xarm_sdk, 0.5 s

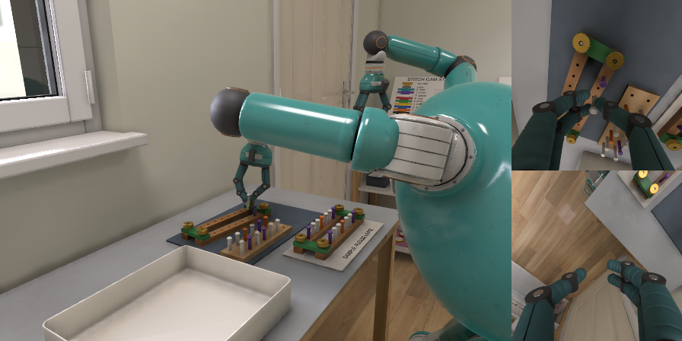R 349 -348 252, -1 -1 -100, 68 74 -1, 29, tips 0 -24 145, 12 23 147, -12 23 147. L 543 50 86, 9 15 -98, -97 -22 -12, 3, tips 0 6 145, 12 -17 147, -12 -12 147. Base. Camera -55 900 445, 54 -80 -27, -83 -56 -2
right.set_servo_cartesian([348.5, -348.2, 252.4, -179.5, -0.1, 137.5])
right.set_gripper_position(198)
right.move_thumb(0.0, -23.5, 145.2)
right.move_index(11.5, 22.6, 146.6)
right.move_middle(-11.5, 23.2, 146.9)
left.set_servo_cartesian([543.3, 50.5, 85.6, -173.0, 7.2, -76.1])
left.set_gripper_position(20)
left.move_thumb(0.0, 5.6, 144.7)
left.move_index(11.5, -17.3, 146.5)
left.move_middle(-11.5, -11.6, 146.9)
base.move(0.0, 0.0, 0.0)

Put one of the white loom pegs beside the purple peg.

right.set_servo_cartesian([348.4, -348.0, 252.3, -179.5, -0.1, 137.5])
right.set_gripper_position(199)
right.move_thumb(0.0, -22.9, 145.2)
right.move_index(11.5, 22.9, 146.7)
right.move_middle(-11.5, 23.3, 146.9)
left.set_servo_cartesian([544.5, 50.1, 76.6, -172.6, 7.0, -76.2])
left.set_gripper_position(0)
left.move_thumb(0.0, -0.6, 141.8)
left.move_index(11.5, -17.2, 146.7)
left.move_middle(-11.5, -3.2, 143.7)
